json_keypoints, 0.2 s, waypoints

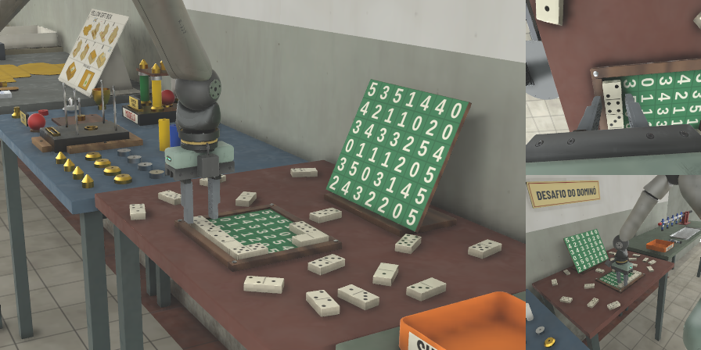R 509 46 35, 0 0 -100, 100 0 0, 36. Base. Camera -6 -1122 475, 46 84 -28, 88 -48 0
{"arm": {"points": [508.7, 45.8, 155.2, 480.8, 45.7, 35.2, 536.8, 45.9, 35.3]}, "base": [0.0, 0.0, 0.000]}

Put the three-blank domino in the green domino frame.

{"arm": {"points": [512.8, 32.4, 165.2, 482.8, 32.2, 45.2, 542.7, 32.2, 45.2]}, "base": [0.0, 0.6, 0.000]}
